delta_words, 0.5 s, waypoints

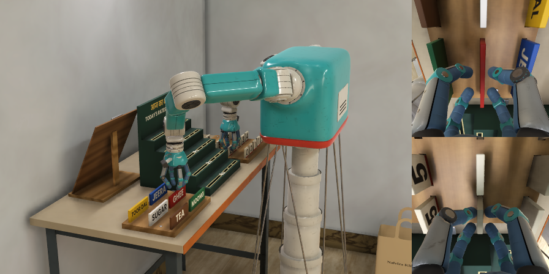R 99 781 2435, 0 100 0, 40 0 -92, 21, tips 0 -16 124, 17 0 124, 0 19 123, -18 0 124. L -111 749 1906, 0 100 0, -92 0 -39, 33, tips 0 23 123, 23 0 123, 0 -23 123, -23 0 123. Base. Camera 1618, 0 29 96, 100 1 0

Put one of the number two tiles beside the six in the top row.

R down 4 tipaway 0 close 21t500509498i489500497m500489497r511500497 L right 0 open 1t500500500i501500499m500499499r500500499 B500500500
